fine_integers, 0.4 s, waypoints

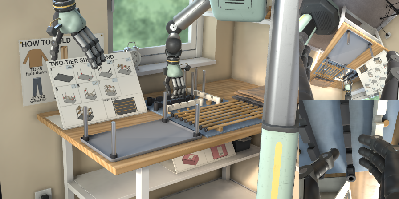R 386 -497 73, -1 0 -100, -79 61 1, 32, tips 0 -26 145, 23 24 146, 0 24 146, -23 24 146. L 460 361 405, -4 -26 -97, 99 -14 0, 126, tips 0 76 145, 23 -74 147, 0 -74 147, -23 -74 147. Base. Camera -114 1518 666, 28 -92 -29, -96 -29 1
38592,-49693,7293,13790,-28145,-86,3208,0,-2597,14492,2303,2391,14643,0,2382,14638,-2303,2432,14632,46009,36112,40484,22349,19331,-3004,12610,0,7573,14487,2303,-7403,14656,0,-7403,14656,-2303,-7403,14656,0,0,0

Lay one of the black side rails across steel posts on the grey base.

38709,-49661,6168,13745,-28175,-85,2528,0,-2097,14492,2303,1891,14644,0,1882,14638,-2303,2032,14632,46051,36194,40431,22526,19219,-2952,12610,0,7573,14487,2303,-7403,14656,0,-7403,14656,-2303,-7403,14656,16,14,5
